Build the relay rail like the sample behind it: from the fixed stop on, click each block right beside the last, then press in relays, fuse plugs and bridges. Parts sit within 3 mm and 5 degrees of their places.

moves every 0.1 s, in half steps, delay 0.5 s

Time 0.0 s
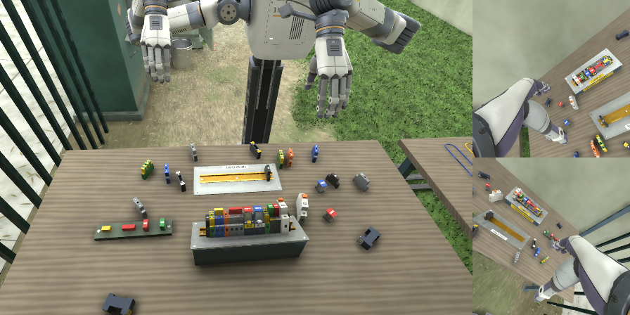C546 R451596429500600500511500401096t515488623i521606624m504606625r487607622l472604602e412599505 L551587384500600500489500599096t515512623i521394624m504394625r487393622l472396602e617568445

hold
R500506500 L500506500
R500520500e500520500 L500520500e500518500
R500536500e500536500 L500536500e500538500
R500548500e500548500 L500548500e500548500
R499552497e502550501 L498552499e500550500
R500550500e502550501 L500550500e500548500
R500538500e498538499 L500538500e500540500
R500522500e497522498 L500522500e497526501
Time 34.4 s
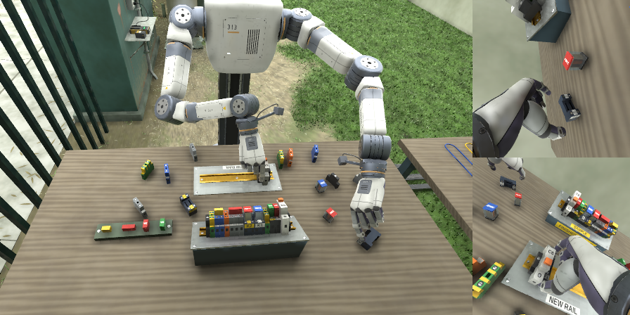C546 R525662389517599502511500401045t516505624i517585625m506544564r490542557l478541552e445647446 L600657337545572447576501565054t515501624i515407625m506456574r490460566l478461560e613607456

R499478604496462519500r500500502e480490495
R498512610496460519500i500499500r500500502e479510508
R499532597495464516500r500500502
R497542561498478511500r500500502
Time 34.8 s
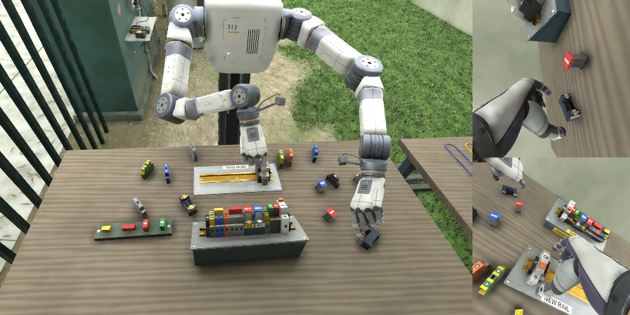C546 R525646392515599502516499401057t515498624i515596625m506544573r490540562l479539558e445639441 L601657337545572447576501565054t515501624i515407625m506456574r490460566l478461560e613606456

R500540528500490504500r500500502
R501524505
R500510500502498501500
hold
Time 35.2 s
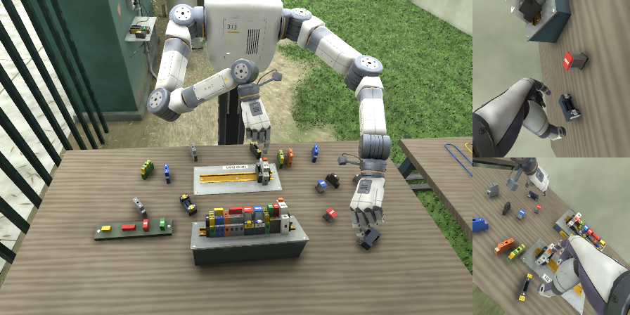C546 R524646413502600500541499409054t515499624i515594626m506543574r490540564l479539559e440639441 L600657337545572447576501565054t515501624i515407625m506456574r490460566l478461560e613606456

R500500500
hold
hold
R500520500t500506500i500496500
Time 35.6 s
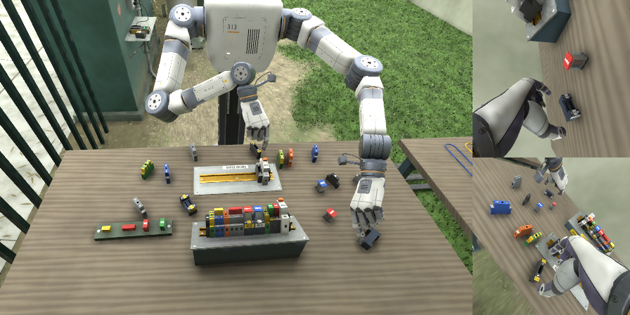C546 R524652417500600500545500411054t515499624i515594626m506543574r490540566l479539559e439642443 L600657337545572447576501565054t515501624i515407625m506456574r490460566l478461560e613606456

R500540500
R497548501t500506500i500496500
R499542502t500506500i500496500
R500532500t500505500i500496500
R500520500t500505500i500496500
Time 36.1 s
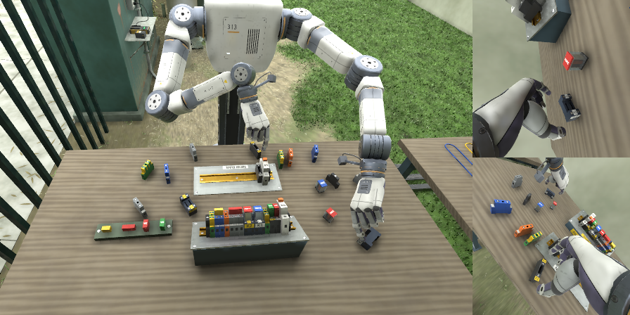C546 R524653417500600500546500411053t515500624i515593626m506543574r490540566l479539559e439642444 L600657337545572447576501565054t515501624i515407625m506456574r490460566l478461560e613606456

R500510500t500505500i500496500
Rt500504500i500496500
Rt500504500i500495500
Rt500503500i500495500
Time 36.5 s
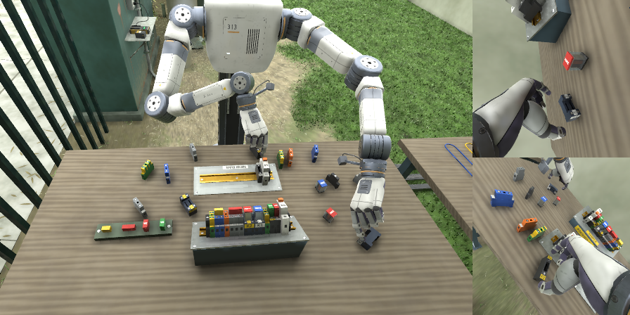C546 R524661417500600500546500411043t515507624i515588626m506543574r490540566l479539559e436646447 L600657337545572447576501565054t515501624i515407625m506456574r490460566l478461560e613606456

Ri500497500
Rt501511499i501490499m500500498r500500498l500500499
R501494498t501518498i501482498m500500497r500500497l501500497
R500470493500502500500t501520497i501480497m500500497
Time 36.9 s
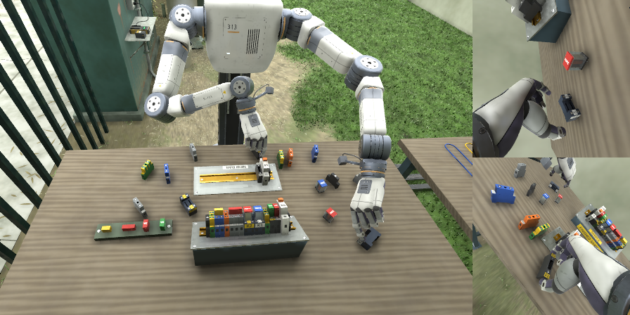C546 R524663417500600500546500411036t515512624i515583626m506543574r490540566l479539559e436647448 L600657337545572447576501565054t515501624i515407625m506456574r490460566l478461560e613606456

R497440482500506500500t502522497i502479497m500500497r500500497
R495416453500516500500i502479497m500500497r500500497l501500498
R494408427500526500500m500500497l500500498e536442454
R492404412500534500500m500500497r500500497l500500498e539434453
R492414412500534500500t501521496m500500497l500500498e531424455
R491454416500532500500m500500497r500501497l500501498e513434466
